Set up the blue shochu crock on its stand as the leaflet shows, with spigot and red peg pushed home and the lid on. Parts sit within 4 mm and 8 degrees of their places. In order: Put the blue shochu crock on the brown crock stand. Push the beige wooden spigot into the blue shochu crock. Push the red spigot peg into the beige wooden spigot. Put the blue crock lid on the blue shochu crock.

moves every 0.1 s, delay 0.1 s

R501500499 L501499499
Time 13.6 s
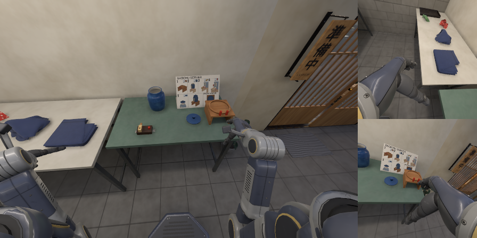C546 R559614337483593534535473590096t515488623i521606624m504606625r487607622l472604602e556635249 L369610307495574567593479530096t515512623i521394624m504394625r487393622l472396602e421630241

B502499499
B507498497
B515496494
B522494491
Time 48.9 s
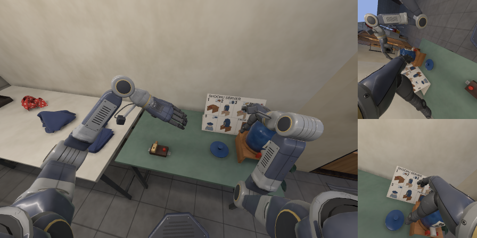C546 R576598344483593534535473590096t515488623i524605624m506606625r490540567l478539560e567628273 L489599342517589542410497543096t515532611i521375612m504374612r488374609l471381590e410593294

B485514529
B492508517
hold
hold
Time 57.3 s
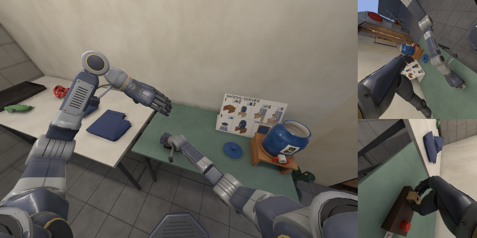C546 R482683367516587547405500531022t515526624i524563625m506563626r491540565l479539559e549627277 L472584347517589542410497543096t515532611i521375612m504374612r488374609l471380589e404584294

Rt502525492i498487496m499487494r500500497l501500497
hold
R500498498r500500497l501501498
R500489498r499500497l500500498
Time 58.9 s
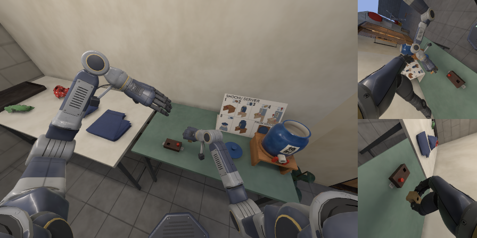C546 R523658359515586548405499531021t516527624i523563625m505563625r490542556l478542551e560633259 L472584347517589542410497543096t515532611i521375612m504374612r488374609l471380589e404584294

R554496486
R554497485
R554497484
R554497483
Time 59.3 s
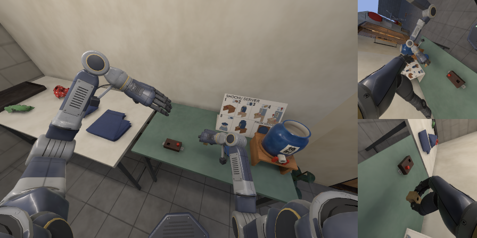C546 R546657353515586548405500531021t516527624i523563625m505563625r490542556l478542551e559635251 L472584347517589542410497543096t515532611i521375612m504374612r488374609l471380589e404584294

R553497481
R552497480
R552497479
R551498477
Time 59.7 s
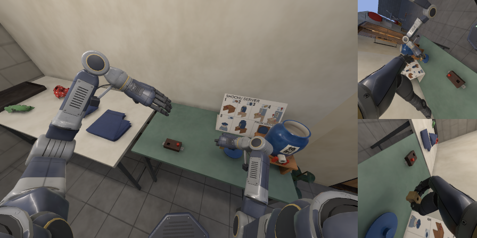C546 R569655345515586548405500531021t516527624i523563625m505563625r490542556l478542551e560635249 L472584347517589542410497543096t515532611i521375612m504374612r488374609l471380589e404584294

R550498474
R549498472
R547499471e514498502
R546499469
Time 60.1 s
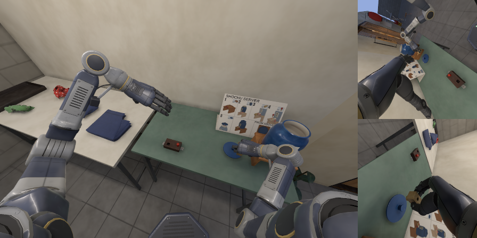C546 R591654333515586548405499531021t516527624i523563625m505563625r490542556l478542551e562634250 L472584347517589542410497543096t515532611i521375612m504374612r488374609l471380589e404584294

R545499467499501499500t501525491m500488495r500501500
R543500466
R543500465
R542499464
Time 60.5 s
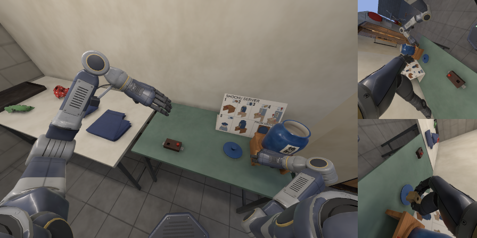C546 R611654319516586548405500532020t515528624i523563625m506563625r490543556l478542551e569633251 L472584347517589542410497543096t515532611i521375612m504374612r488374609l471380589e404584294

R541500465
R537500469
R533500474
R528500481
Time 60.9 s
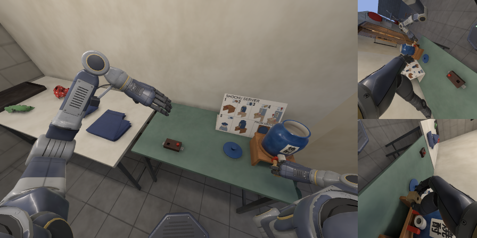C546 R628655305516586548405500532020t515528624i523563625m506563625r490543556l478542551e578631252 L472584347517589542410497543096t515532611i521375612m504374612r488374609l471380589e403584295

R524500487
R519500494
R514500500
R507499502
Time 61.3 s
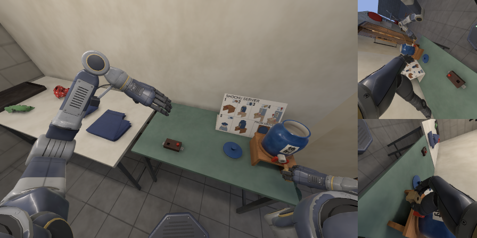C546 R638655301516587547405500532020t515528624i523563625m506563625r490543556l478542551e586627252 L472584347517589542410497543096t515532611i521375612m504374612r488374609l471380589e403584295

hold
hold
R499499499
hold
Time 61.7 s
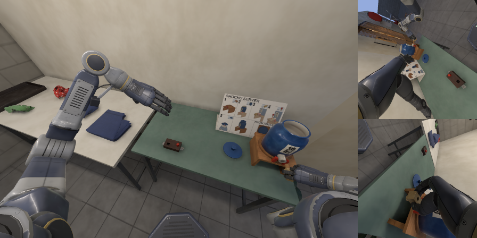C546 R639655301516587547405500532020t515528624i523563625m506563625r490543556l478542551e588626252 L472584347517589542410497543096t515532611i521375612m504374612r488374609l471380589e404584295

hold
hold
hold
R498500499
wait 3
R496499502500500501500
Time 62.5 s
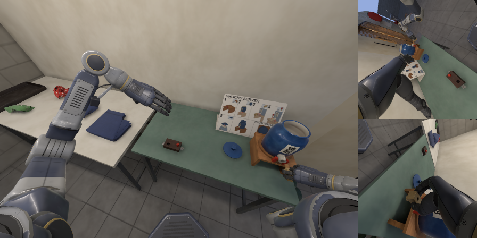C546 R639655301516587547405501532020t515528624i523563625m506563625r490543556l478542551e588626252 L472584347517589542410497543096t515532611i521375612m504374612r488374609l471380589e404584295

R494499505
R493499506500499501500
R494499505
R496499502
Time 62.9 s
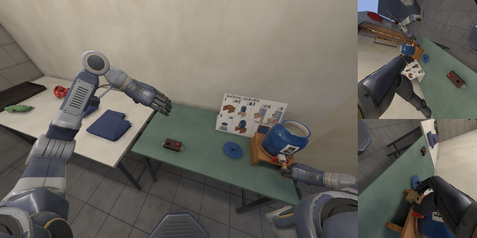C546 R637655304515587547405499531020t515528624i523563625m506563625r490543556l478542551e587626253 L472584347517589542410497543096t515532611i521375612m504374612r488374609l471380589e404584295

R498499500
hold
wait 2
R501499501
R502499503
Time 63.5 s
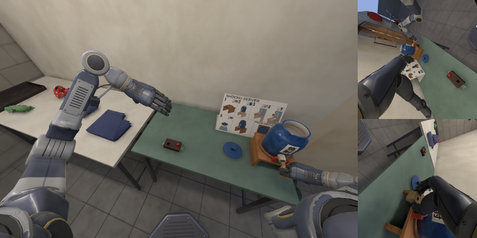C546 R636655304515587547405499531020t515528624i523563625m506563625r490543556l478542551e586627253 L472584347517589542410497543096t515532611i521375612m504374612r488374609l471380589e404584295

R501499504
R500499503
R501499503
R501499503
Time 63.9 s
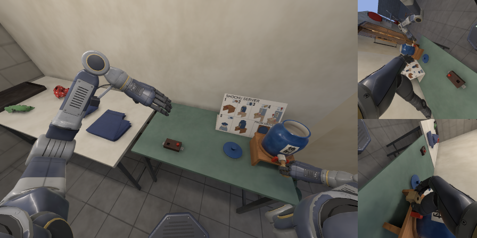C546 R637655306515587547405499531020t515528624i523563625m506563625r490543556l478542551e587626254 L472584347517589542410497543096t515532611i521375612m504374612r488374609l471380589e403584295

hold
hold
hold
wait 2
R501499504
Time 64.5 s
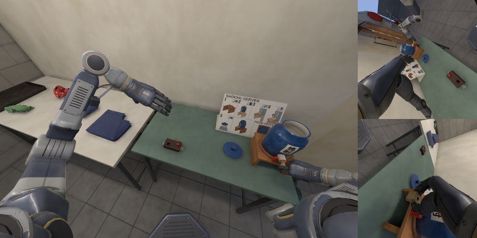C546 R637655307515587547405499531020t515528624i523563625m506563625r490543556l478542551e588626254 L472584347517589542410497543096t515532611i521375612m504374612r488374609l471380589e403584295

R502500508t502524492i498487495
R502500509501500500500
R502499508
R502499506
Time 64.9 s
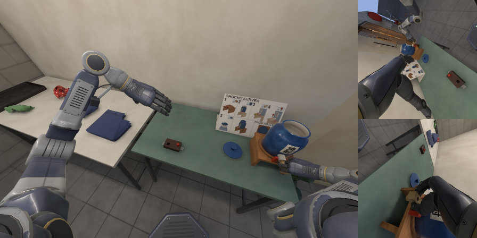C546 R638655310515587547405499531020t515528624i523563625m506563625r490543556l478542551e589625255 L472584347517589542410497543096t515532611i521375612m504374612r488374609l471380589e404584295

R501499504
hold
hold
hold
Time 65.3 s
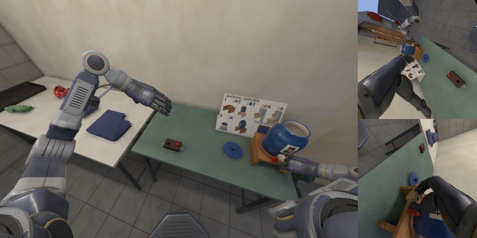C546 R639655312515587548405499531020t515528624i523563625m506563625r490543556l478542551e590624256 L472584347517589542410497543096t515532611i521375612m504374612r488374609l471380589e404584295

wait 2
Rt501513497i500493498m500494498
Rt499500500i500499500m500499500
Rt500499500i500502500m500501500
Rt500498500i499503500m500503500
Rt500497500i499504500m500504500
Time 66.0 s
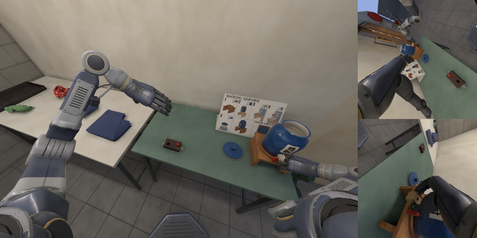C546 R639655312515587548405499531024t515525624i523564625m506564626r490543556l478542551e590624256 L472584347517589542410497543096t515532611i521375612m504374612r488374609l471380589e404583295

Rt500493500i500508500m500510500r500499502l500499501
Rt500488500i501514500m500515500r500497503l501498505
Rr500498506l500499504
Rt500494500r500499504l501498504
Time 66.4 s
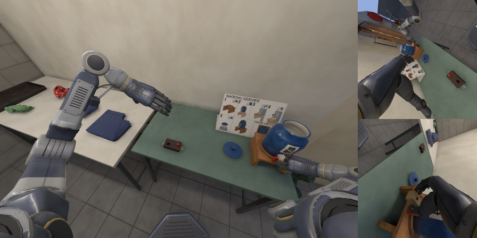C546 R639655312515587548405499531045t515517624i523576625m506577626r490541558l478540553e590624256 L472584347517589542410497543096t515532611i521375612m504374612r488374609l471380589e403584294

Rr500500503l500499504
Rr500500502l501499504
Rr500500502
R499495496r500500502
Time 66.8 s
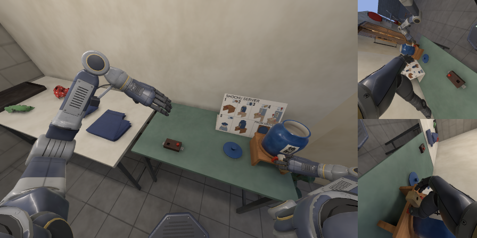C546 R639655312515587548405499531053t515513624i524580625m506581626r490540563l479539558e590624256 L472584347517589542410497543096t515532611i521375612m504374612r488374609l471380589e403584295

R497487492r500500502l500500501
R492480490r500500502
R484476491e495504493
R473477497499498500500e492506489
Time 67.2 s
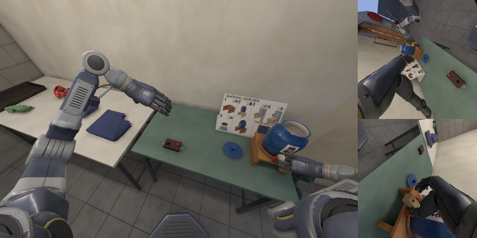C546 R637649309515587548405499531053t515513624i524580625m506581626r490540565l479539559e589625256 L472584347517589542410497543096t515532611i521375612m504374612r488374609l471380589e403584294

R461484506499497500500e487509487
R454490513499496500500e485510486
R450494516499495500500e484508489
R450497517499494500500
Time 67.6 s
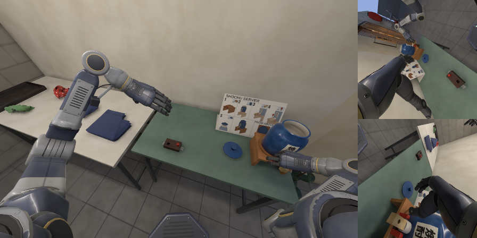C546 R620643313513588547404500527053t515513624i524580625m506581626r490540566l479539559e584628250 L472584347517589542410497543096t515532611i521375612m504374612r488374609l471380589e404583295

R451499516499494501500
R451500516499493501500
R451501516498492500500
R451502516498491500500
